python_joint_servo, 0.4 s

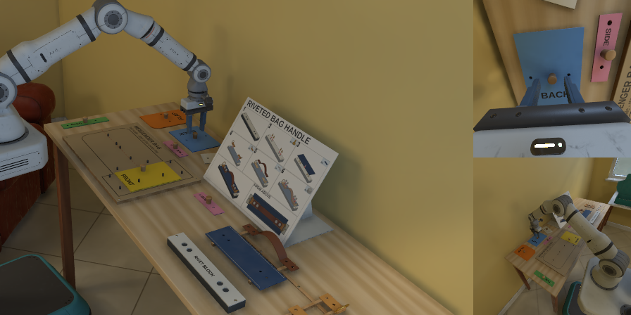R joints 18 55 75 0 50 81, 689 -198 43, 0 0 -100, -99 15 0, 44. Torso joints 501. Camera -551 -1620 955, 63 61 -47, 73 -68 9
arm.servo_j([0.306, 0.955, 1.302, 0.003, 0.881, 1.417])
arm.gripper.move(0.044)
torso.move(0.501)

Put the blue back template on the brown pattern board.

arm.servo_j([0.307, 0.992, 1.298, 0.003, 0.848, 1.416])
arm.gripper.move(0.004)
